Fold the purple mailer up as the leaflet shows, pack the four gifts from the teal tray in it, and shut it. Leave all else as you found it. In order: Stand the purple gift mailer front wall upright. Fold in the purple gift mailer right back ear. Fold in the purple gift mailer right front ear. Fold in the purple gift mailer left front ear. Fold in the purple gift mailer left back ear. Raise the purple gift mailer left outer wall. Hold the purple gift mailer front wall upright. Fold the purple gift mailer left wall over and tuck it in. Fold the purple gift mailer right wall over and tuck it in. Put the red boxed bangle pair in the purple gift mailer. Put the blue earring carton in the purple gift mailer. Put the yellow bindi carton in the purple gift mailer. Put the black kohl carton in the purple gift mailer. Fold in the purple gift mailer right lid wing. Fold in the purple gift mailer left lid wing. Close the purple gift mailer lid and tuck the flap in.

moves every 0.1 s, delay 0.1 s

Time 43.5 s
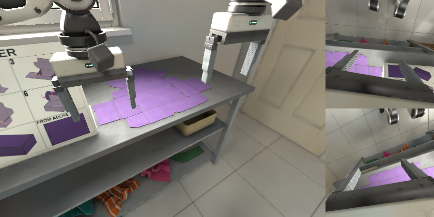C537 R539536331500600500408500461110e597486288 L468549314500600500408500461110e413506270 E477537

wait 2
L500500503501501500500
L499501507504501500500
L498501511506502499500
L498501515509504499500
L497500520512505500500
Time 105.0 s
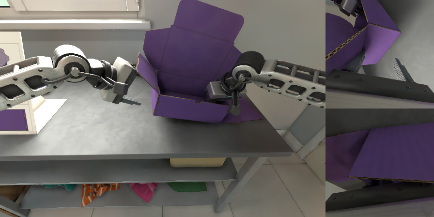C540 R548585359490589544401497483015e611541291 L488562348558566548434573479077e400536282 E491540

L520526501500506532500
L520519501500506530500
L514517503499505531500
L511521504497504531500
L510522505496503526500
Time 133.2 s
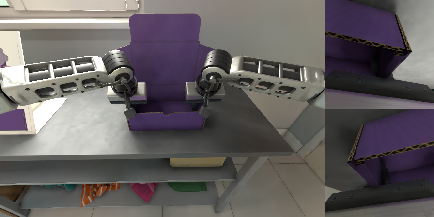C540 R531584354499591541400500497009e598538302 L474584352499591542400500497016e414533291 E491540

hold
hold
L500492495
L500473486
L501457481
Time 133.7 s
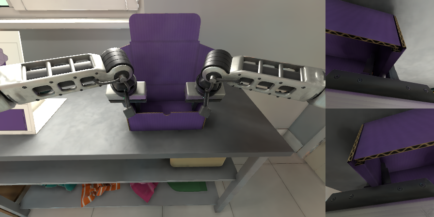C540 R531584354499591542400500497009e598538301 L474578349499591542400500497026e412530290 E491540

L501453479
R492501498500502500500 L495459479499500500506
R475500493500505500500 L483468480497499500500
R463500489501507500500e468497519 L471476479496497500513
R460500488501507500500e464497519 L462480476495497499500
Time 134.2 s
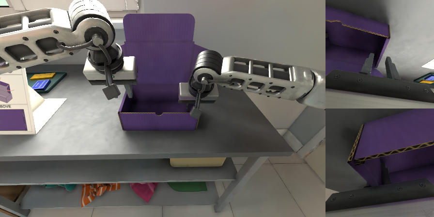C540 R522584351501591542400500503009e590537306 L467558337498592539400500495040e404520284 E491540

R460500488500507500500e462501517 L457485473494497499508
R460500489500507500500 L453492473494497500500
R460500489501507500500 L452496473494497500508
R460500488501507500500 L452498473494497499500
R459500488501507500500 L452498473494496500508
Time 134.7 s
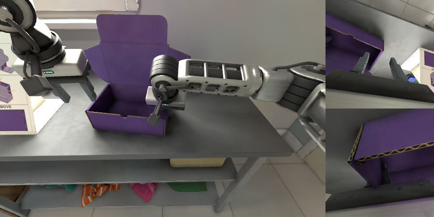C540 R500584344507591541401500517009e568538314 L442553323498596529401501490056e386521267 E491540

R459500489500507500500 L452497472494496500500
R469501491500505500500 L456496474495497500506
R485500495 L461496477495497500500
R497500499501500500517 L474497484
L488499493
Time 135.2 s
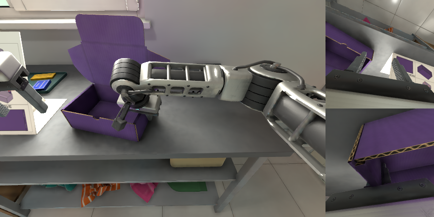C540 R487584341510591541403500524020e554538315 L420552310497598521401500484070e376523249 E491540

R501501501500500500500
hold
R500491496 L501500501
R497472487e497474502
R495457481e495454500
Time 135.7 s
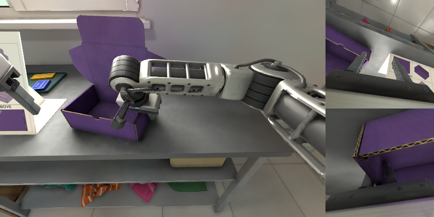C540 R487578338510591541403500524026e553533315 L420551309496598520401500484070e376523248 E491540

R494453479e494445496
R504457483498497500509e505454494
R520464490495493499500e524468494 L500500500
R538475495493489499513e544479493
R552485495491487500500e560491490
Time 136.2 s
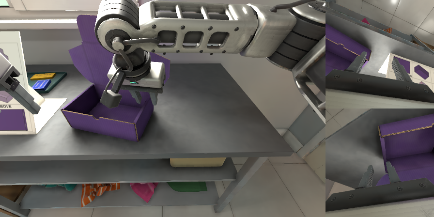C540 R494557331507593537401502515049e562512312 L420551309497598521401500484070e376523248 E491540

R560496494491485501513
R561506493491484501500
R557512493492486500509
R550511494493488500500
R535508496495491500500
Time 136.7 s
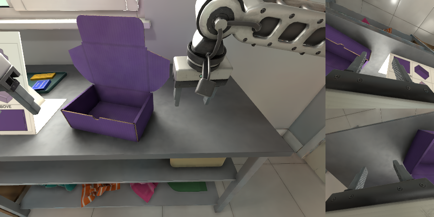C540 R525559327497597523401500488071e596518302 L420551309497598521401500484070e376523248 E491540

R516504499
hold
R500500500
hold
hold
hold
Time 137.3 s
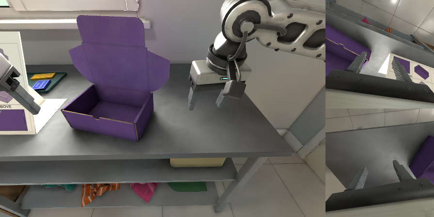C540 R529560327497598521401500484071e600520299 L420551309496598521401500484070e376523248 E491540

R500497500 L500497500
R500492500e500491499 L500492500e500491500
R500487500e500484499 L500487500e500485500
R500483500e500482500 L500483500e500482500
R500479500e500481500 L500479500e500480501
R500475500e500479500 L500475500e501478502
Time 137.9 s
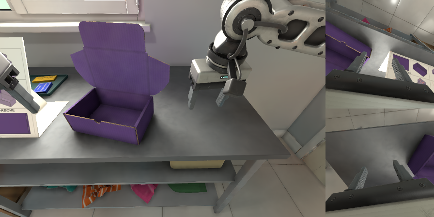C540 R529559327497598521401500484071e600518299 L420551309496598521401500484070e376521249 E491540

R500477500e500479500 L500478500e500479501
R500479500e500479500 L500479500e500479500
R500480500e500479500 L500479500e500479500
R500480500e500479500 L500479500e500479500
R500480500e500479500 L500480500e500479500
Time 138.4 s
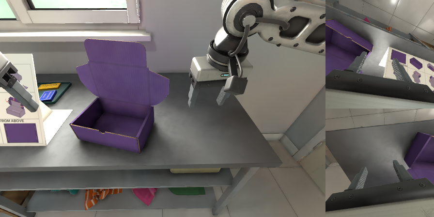C540 R529558327497598521401500484071e600518299 L419550309496598521401500484070e376521249 E491540

R500479500e500479500 L500479500e500479500
R500478500e500479500 L500479500e500479501
R500478500e500478500 L500479500e500478500
R500479500e500478500 L500479500e500478500
R500478500e500478500 L500478500e500478500
